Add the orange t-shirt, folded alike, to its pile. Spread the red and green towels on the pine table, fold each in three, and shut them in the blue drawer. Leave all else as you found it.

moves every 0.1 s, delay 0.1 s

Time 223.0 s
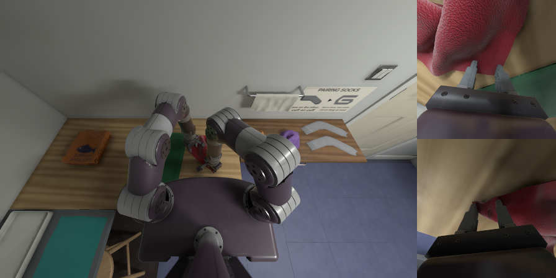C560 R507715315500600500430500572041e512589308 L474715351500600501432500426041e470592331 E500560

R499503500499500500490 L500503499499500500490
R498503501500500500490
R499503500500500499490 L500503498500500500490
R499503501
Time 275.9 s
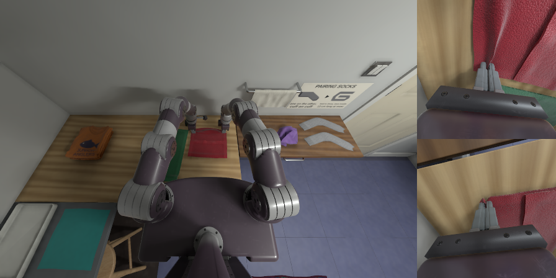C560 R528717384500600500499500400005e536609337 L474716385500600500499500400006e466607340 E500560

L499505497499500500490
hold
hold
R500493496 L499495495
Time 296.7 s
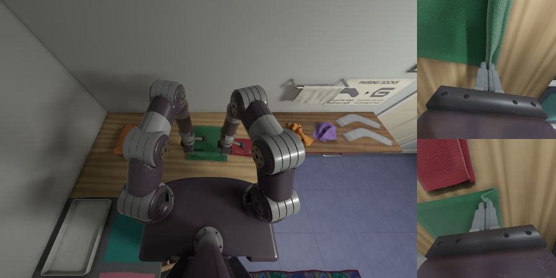C560 R525704336501600495490495401005e530579321 L474704340499600495491495401005e471579328 E500560

R502514511499500500500 L502513511
R503515508 L502515508
R503516506 L502517506500500500500
R502516504500500500500 L502516503
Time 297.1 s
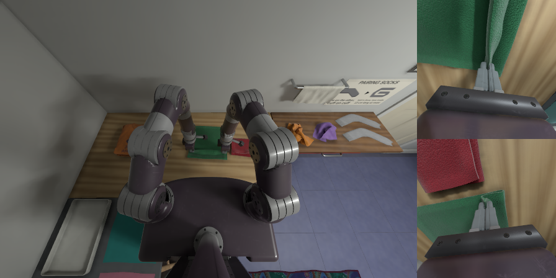C560 R526711341502600494490494401005e530586325 L474710345498600494491494401005e471585331 E500560

R501511502 L501510501
L500505499
hold
L500502498499500500500
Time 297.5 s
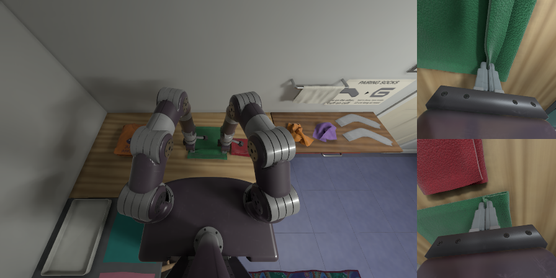C560 R526714342502600494490494401005e531590327 L475714346499600494491494401005e471590333 E500560

hold
hold
hold
R501501499499500500511 L501499500500500500511
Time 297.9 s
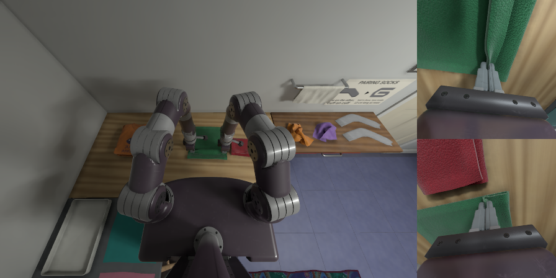C560 R526713342502600494490494401005e531590327 L474714346499600493491493401005e471590333 E500560

R501499500499500500526 L501497502500500500526
R500497500 L501495502
R500494500501500500515 L501494500501500500515
R500493499 L501493498
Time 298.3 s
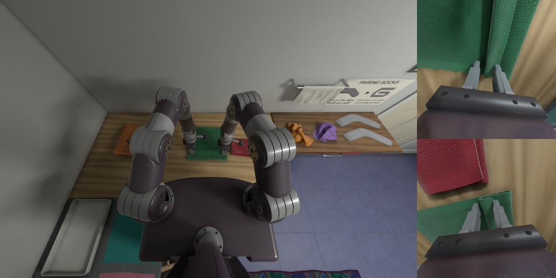C560 R526712342502600493490493401043e531589326 L475712347499600493491493401043e471588332 E500560

R499493499501500500514 L501493498501500500514
R498494498 L501493499
R498494498501500500514 L501494498501500500514
R498494498 L502494497
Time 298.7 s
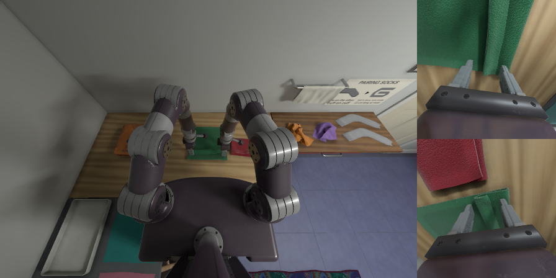C560 R525709342502600495490495401072e530586325 L475709346499600495491495401072e471585331 E500560

R498495497 L502495497
R499497498 L501497498
hold
hold
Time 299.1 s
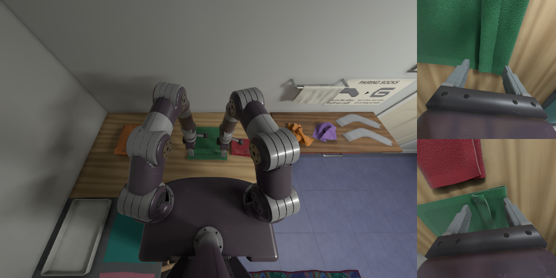C560 R525707342502600495490495401074e530584324 L475707346499600495491495401074e471583330 E500560

L501501499
hold
hold
R501501499 L502500499
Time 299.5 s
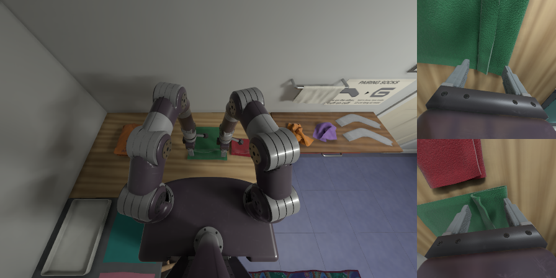C560 R525707342502600495490495401074e530584324 L475707346499600495491495401074e471583330 E500560

hold
hold
hold
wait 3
R501504507501500501500 L502504504501500500500
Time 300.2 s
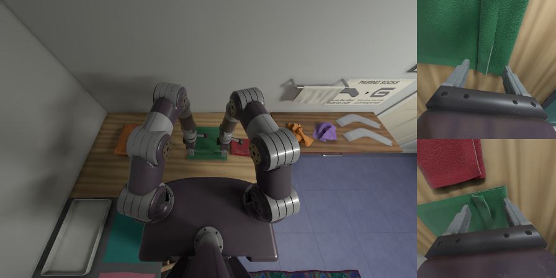C560 R525707342502600495490495401074e530584324 L476707346499600495491495401074e471583330 E500560

R502507513503500501500 L503508509503500500500
R502509513503500501500 L503509511503500500500
R502510510503500501500 L503509508503500499500
R501510506 L502510504
